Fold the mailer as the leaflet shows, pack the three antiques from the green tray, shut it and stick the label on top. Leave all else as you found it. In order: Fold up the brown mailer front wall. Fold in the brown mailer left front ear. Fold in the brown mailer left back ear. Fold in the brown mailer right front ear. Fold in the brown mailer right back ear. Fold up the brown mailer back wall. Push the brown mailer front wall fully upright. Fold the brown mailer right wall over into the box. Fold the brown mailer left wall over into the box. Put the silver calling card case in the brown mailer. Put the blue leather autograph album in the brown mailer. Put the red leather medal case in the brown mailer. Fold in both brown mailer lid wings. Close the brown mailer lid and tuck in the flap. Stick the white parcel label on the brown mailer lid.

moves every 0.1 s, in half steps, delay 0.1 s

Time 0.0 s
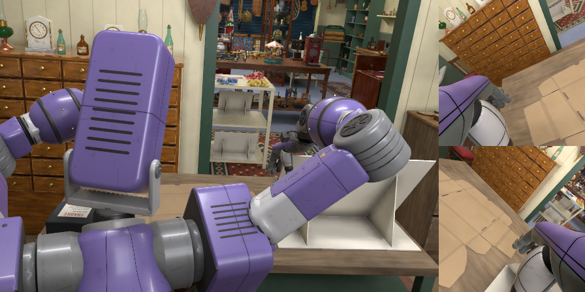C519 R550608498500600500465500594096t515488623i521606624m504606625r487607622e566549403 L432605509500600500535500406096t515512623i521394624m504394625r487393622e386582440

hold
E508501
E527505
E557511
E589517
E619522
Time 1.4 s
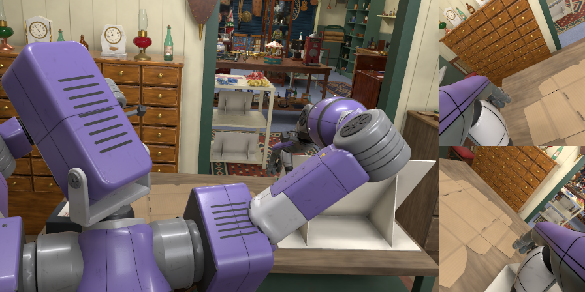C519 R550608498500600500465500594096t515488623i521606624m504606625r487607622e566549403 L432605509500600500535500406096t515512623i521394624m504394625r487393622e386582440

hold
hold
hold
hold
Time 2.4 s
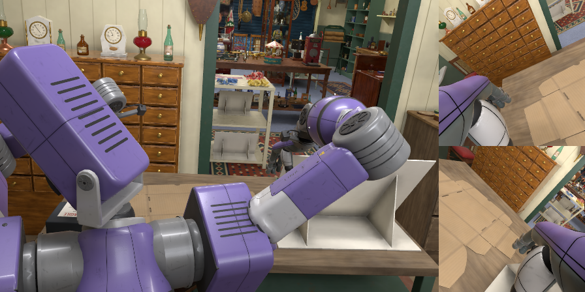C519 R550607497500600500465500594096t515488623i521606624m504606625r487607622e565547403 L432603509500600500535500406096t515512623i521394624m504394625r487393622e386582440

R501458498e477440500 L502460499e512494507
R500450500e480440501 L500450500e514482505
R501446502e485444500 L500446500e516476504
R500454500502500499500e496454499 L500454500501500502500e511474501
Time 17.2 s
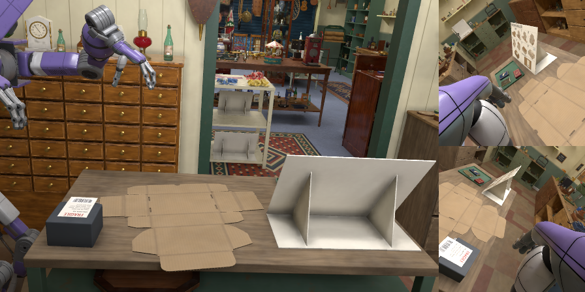C519 R380569464500600500600500496096t515488623i521606624m504606625r487607622e290503491 L436565568500600500400500504096t515512623i521394624m504394625r487393622e386560626

B499508490
B499510486
B499513483
B499515481
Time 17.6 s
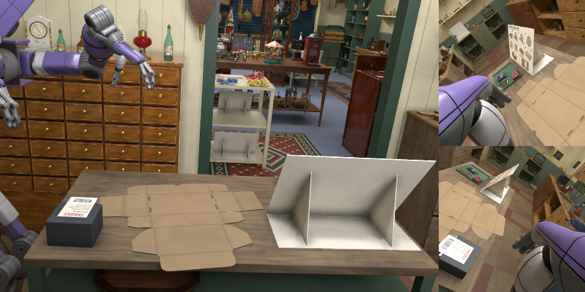C519 R375569465500600500600500492096t515488623i521606624m504606625r487607622e286503495 L434565567500600500400500508096t515512623i521394624m504394625r487393622e387560626

B499517478
B499519475
B499521472
B499522469
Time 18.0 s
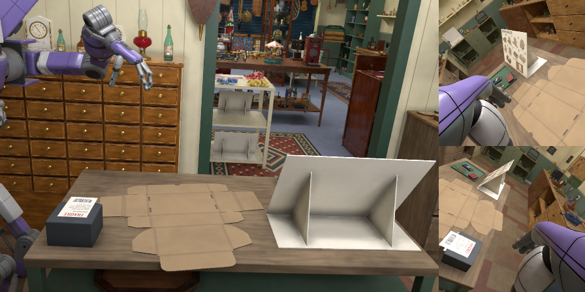C519 R366569467500600500599500485096t515488623i521606624m504606625r487607622e279503504 L433565565500600500401500515096t515512623i521394624m504394625r487393622e390560627

B499524467
B499527465
B499528463
B499530459
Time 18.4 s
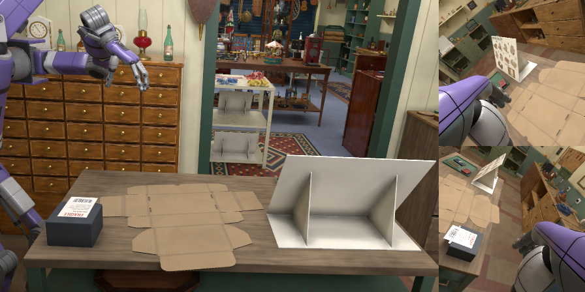C519 R353569471500600500597500475096t515488623i521606624m504606625r487607622e271503516 L430565561500600500403500525096t515512623i521394624m504394625r487393622e394560628

B499532457
B499533456
B499534455
B499536452
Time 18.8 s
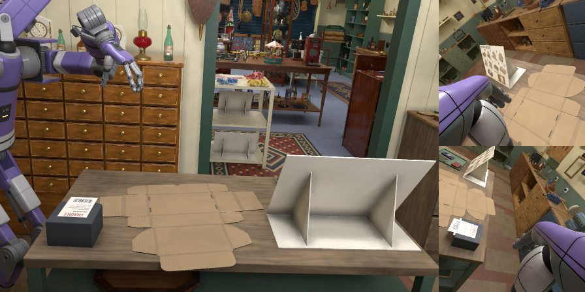C519 R338569478500600500593500462096t515488623i521606624m504606625r487607622e262503534 L426565557500600500407500538096t515512623i521394624m504394625r487393622e399560628

B499537451
B499537450
B499537450
B499540447
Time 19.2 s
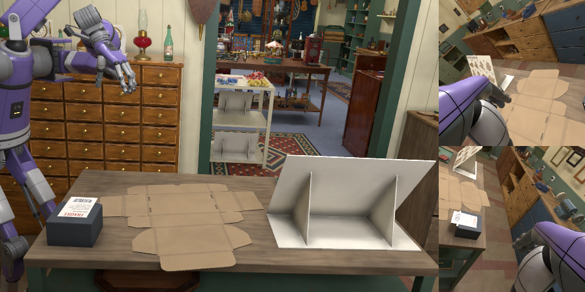C519 R322569488500600500586500449096t515488623i521606624m504606625r487607622e255503555 L421565553500600500414500551096t515512623i521394624m504394625r487393622e405560628

B499540447
B499540447
B499541445
B499541445
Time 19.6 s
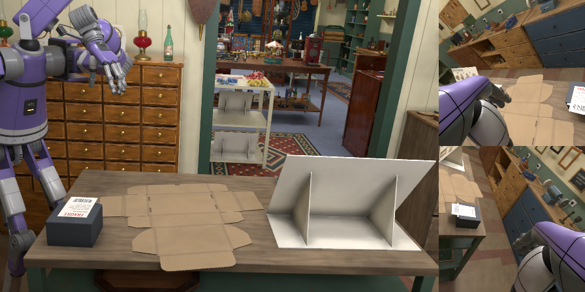C519 R307569502500600500577500436096t515488623i521606624m504606625r487607622e252503578 L415565550500600500423500564096t515512623i521394624m504394625r487393622e411560626

B499541445
B499541445
B499542444
B499541445
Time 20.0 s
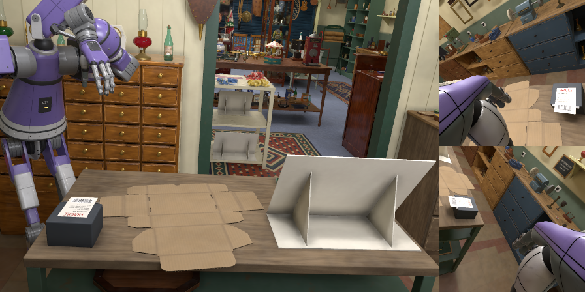C519 R294569518500600500565500424096t515488623i521606624m504606625r487607622e252503602 L408565548500600500435500576096t515512623i521394624m504394625r487393622e417560623

B499540447
B499539448
B499539448
B499538449
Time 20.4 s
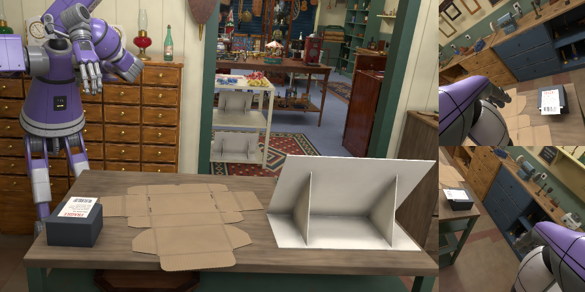C519 R284569536500600500552500415096t515488623i521606624m504606625r487607622e256503625 L401565547500600500448500585096t515512623i521394624m504394625r487393622e422560620

B499537451
B499536451
B499534454
B499534455
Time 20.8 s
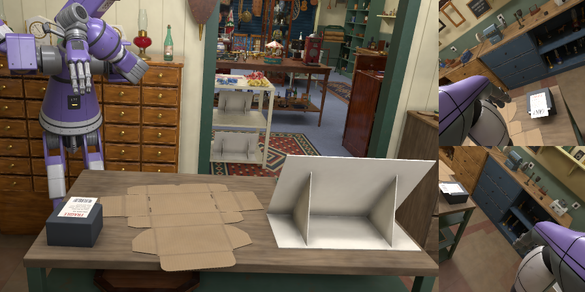C519 R278569553500600500539500408096t515488623i521606624m504606625r487607622e262503645 L395565547500600500461500592096t515512623i521394624m504394625r487393622e426560616

B499533456
B499531458
B499529461
B499528464
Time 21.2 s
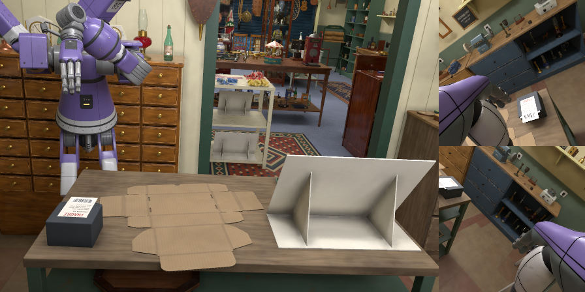C519 R274569568500600500527500404096t515488623i521606624m504606625r487607622e271503662 L390565548500600500472500596096t515512623i521394624m504394625r487393622e429560613

B499526466
B499524468
B499522470
B499519474
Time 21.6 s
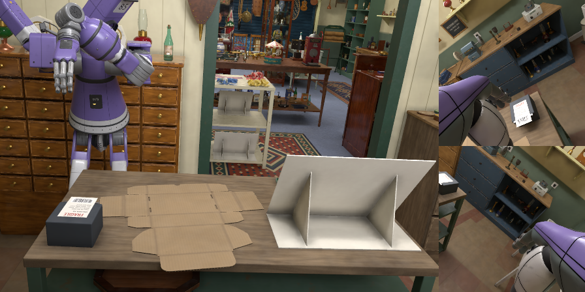C519 R273569580500600500518500402096t515488623i521606624m504606625r487607622e278503674 L386565548500600500482500598096t515512623i521394624m504394625r487393622e431560609

B499517477
B499515479
B499514482
B499512485
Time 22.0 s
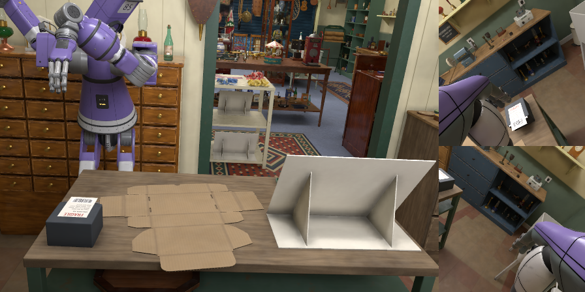C519 R272569588500600500512500401096t515488623i521606624m504606625r487607622e284503682 L383565549500600500488500599096t515512623i521394624m504394625r487393622e433560607

B499509488
B500507490
B500504494
hold
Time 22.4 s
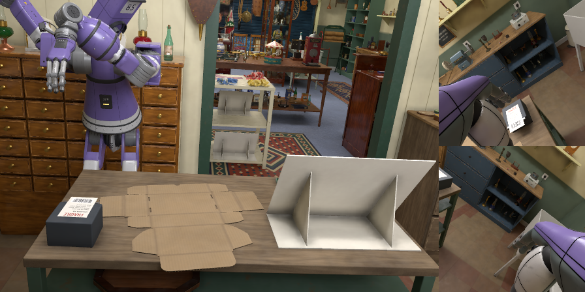C519 R272569592500600500509500400096t515488623i521606624m504606625r487607622e287503685 L382565550500600500491500600096t515512623i521394624m504394625r487393622e433560606

B500501500
B500504500
B501508499
B501512499
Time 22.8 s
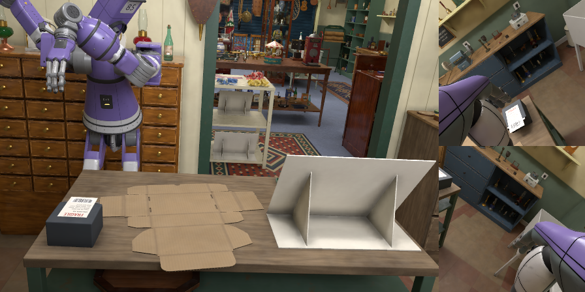C519 R273569592500600500508500400096t515488623i521606624m504606625r487607622e288503685 L383565550500600500491500600096t515512623i521394624m504394625r487393622e435560606

B502515499
B502518499
B502522499
B502524499
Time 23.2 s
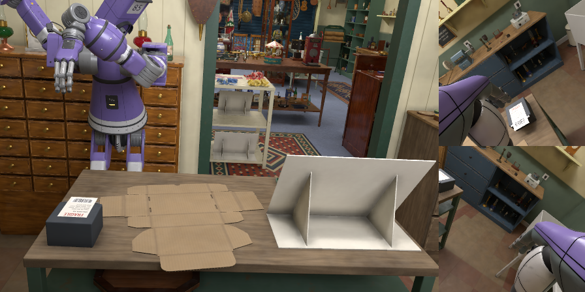C519 R281569592500600500508500400096t515488623i521606624m504606625r487607622e296503685 L391565549500600500492500600096t515512623i521394624m504394625r487393622e442560606

B503527499
B503529498
B503532498
B503534498
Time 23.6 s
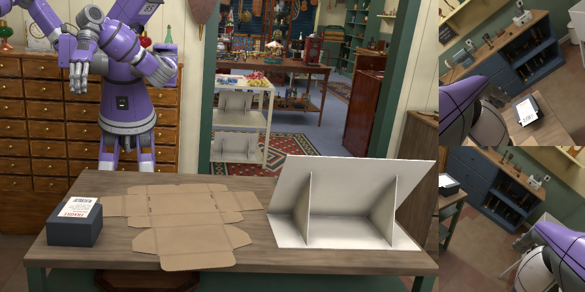C519 R293569593500600500508500400096t515488623i521606624m504606625r487607622e309503685 L402565549500600500492500600096t515512623i521394624m504394625r487393622e454560605

B504536498
B504538498
B504538498
B504538498
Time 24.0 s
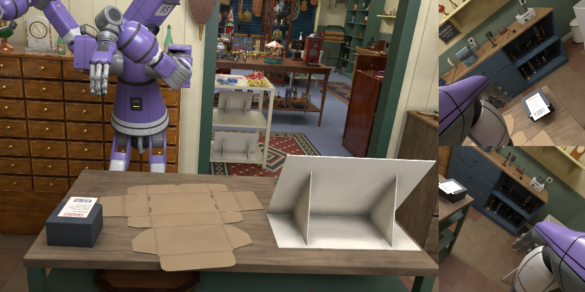C519 R309569593500600500507500400096t515488623i521606624m504606625r487607622e325503686 L418565549500600500493500600096t515512623i521394624m504394625r487393622e470560605

B504539498
B504540498
B504539498
B504539498
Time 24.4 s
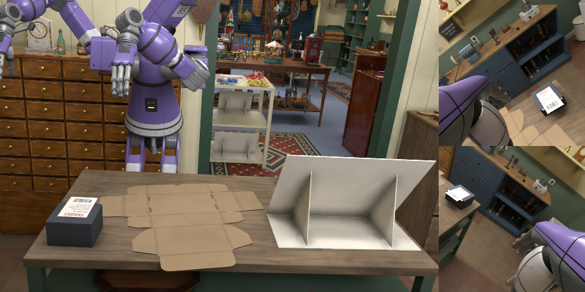C519 R325569593500600500506500400096t515488623i521606624m504606625r487607622e342503686 L434565548500600500493500600096t515512623i521394624m504394625r487393622e486560604

B504537498
B504535498
B504534498
B503533498
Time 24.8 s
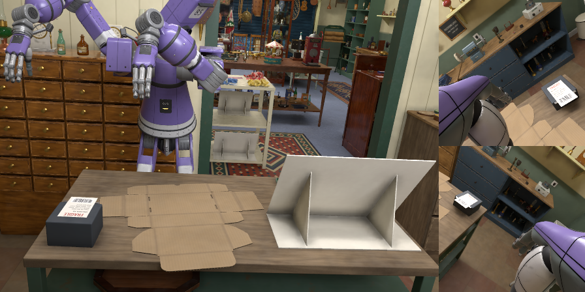C519 R340569593500600500506500400096t515488623i521606624m504606625r487607622e357503685 L449565548500600500494500600096t515512623i521394624m504394625r487393622e501560603

B503530498
B503528498
B502525499
B502522499
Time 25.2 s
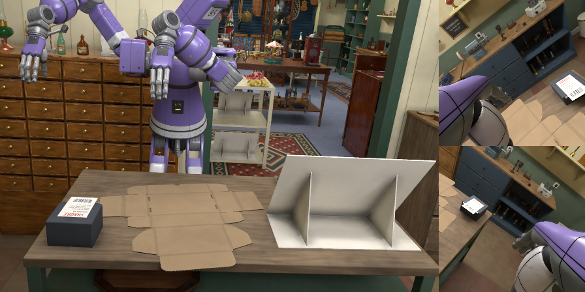C519 R352569593500600500505500400096t515488623i521606624m504606625r487607622e369503686 L461565547500600500495500600096t515512623i521394624m504394625r487393622e513560602

B502519499
B502516499
B501512499
B501509500
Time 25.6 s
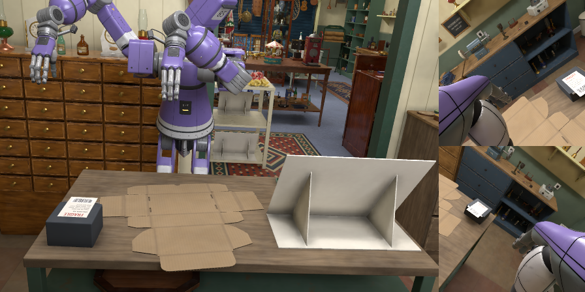C519 R359569593500600500505500400096t515488623i521606624m504606625r487607622e377503685 L467565547500600500495500600096t515512623i521394624m504394625r487393622e520560602

B500505500
hold
hold
hold
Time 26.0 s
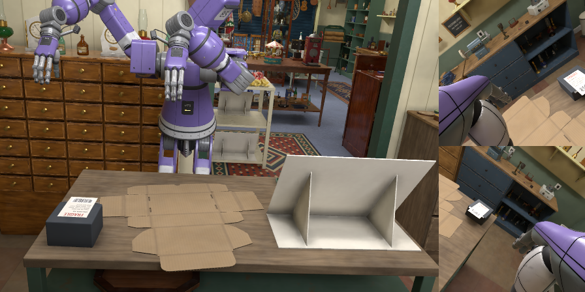C519 R360569593500600500505500400096t515488623i521606624m504606625r487607622e378503686 L468565547500600500495500600096t515512623i521394624m504394625r487393622e521560602

hold
hold
E496501
E478504
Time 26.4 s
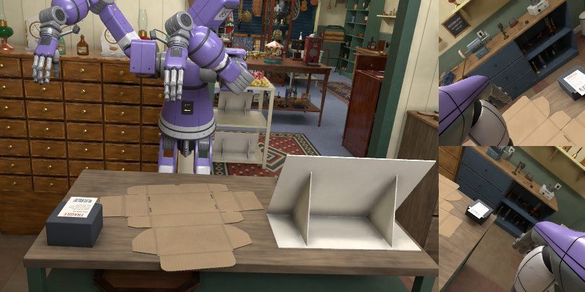C519 R360569593500600500505500400096t515488623i521606624m504606625r487607622e378503686 L468565547500600500495500600096t515512623i521394624m504394625r487393622e521560602

E448508
E413514
E384518
E367521
